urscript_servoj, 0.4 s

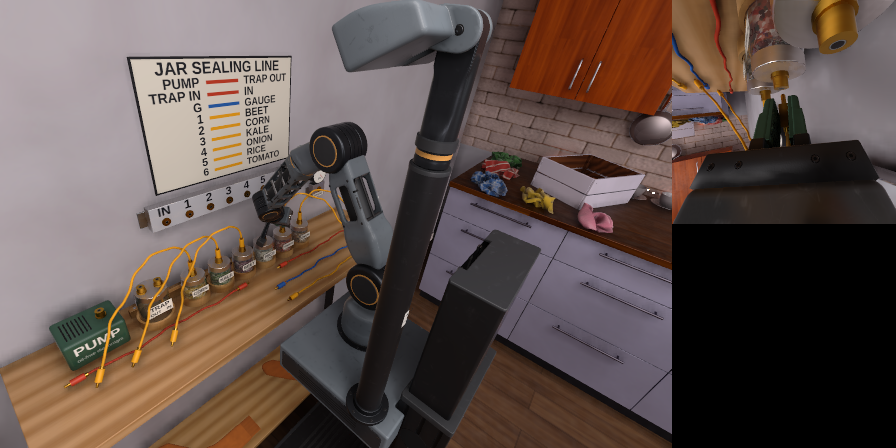R joints -1 23 119 -75 40 123, 519 -109 143, 35 -62 -71, 87 50 0, 13. Torso joints 541. Base. Camera -214 551 757, 51 -68 -53, -76 -65 10
servoj([-0.0161, 0.4058, 2.0686, -1.3048, 0.6987, 2.1394])
rq_move(219)
set_torso([0.541])
set_base([0.000, 0.000, 0.0000])

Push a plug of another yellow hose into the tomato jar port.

servoj([-0.0097, 0.4218, 2.0776, -1.3343, 0.6818, 2.1685])
rq_move(254)
set_base([0.000, 0.000, 0.0002])
